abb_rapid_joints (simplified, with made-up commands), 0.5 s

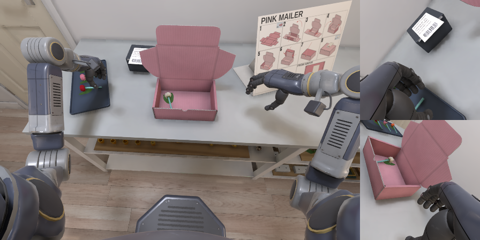R joints 50 37 -28 110 63 -101 -31, 458 -233 148, 15 14 -98, 69 70 21, 62, tips 15 9 124, 21 86 125, 4 85 125, -13 86 122, -27 88 109. L joints 46 46 -34 89 33 -89 -12, 560 348 95, 0 8 -100, -99 16 1, 38, tips 15 -20 124, 21 -73 125, 4 -73 125, -12 -74 122, -27 -76 109. Torso joints 477. Base. Camera 102 4 564, 53 3 -85, 5 -100 0
T_ROB_R: MoveAbsJ [50.2,36.7,-28.4,110.0,63.0,-101.3,-31.0], v10, fine, tool0;
T_ROB_R: g_MoveTo 61.8;
T_ROB_R: Set_thumb [15.1,8.6,124.2];
T_ROB_R: Set_index [20.9,85.5,124.9];
T_ROB_R: Set_middle [3.8,85.2,125.0];
T_ROB_R: Set_ring [-12.8,85.6,121.7];
T_ROB_R: Set_little [-27.4,87.9,109.2];
T_ROB_L: MoveAbsJ [45.9,45.8,-34.1,89.1,32.6,-89.1,-11.9], v10, fine, tool0;
T_ROB_L: g_MoveTo 38.4;
T_ROB_L: Set_thumb [15.5,-19.8,124.0];
T_ROB_L: Set_index [21.1,-73.2,125.3];
T_ROB_L: Set_middle [3.6,-73.1,125.2];
T_ROB_L: Set_ring [-12.2,-73.8,121.9];
T_ROB_L: Set_little [-27.4,-75.9,109.0];
Set_torso [476.6];
Set_base [0.0,0.0,0.0];

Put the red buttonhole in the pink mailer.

T_ROB_R: g_MoveTo 62.0;
T_ROB_R: Set_thumb [15.2,8.4,124.3];
T_ROB_R: Set_index [20.8,85.4,124.9];
T_ROB_R: Set_ring [-12.7,85.7,121.7];
T_ROB_R: Set_little [-27.5,87.2,109.2];
T_ROB_L: MoveAbsJ [43.2,48.1,-34.7,80.3,15.9,-83.5,2.3], v150, fine, tool0;
T_ROB_L: g_MoveTo 38.3;
T_ROB_L: Set_thumb [15.6,-19.8,124.0];
T_ROB_L: Set_index [21.1,-73.3,125.3];
T_ROB_L: Set_middle [3.7,-72.7,125.3];
T_ROB_L: Set_ring [-12.1,-73.8,121.9];
T_ROB_L: Set_little [-27.5,-75.5,108.8];
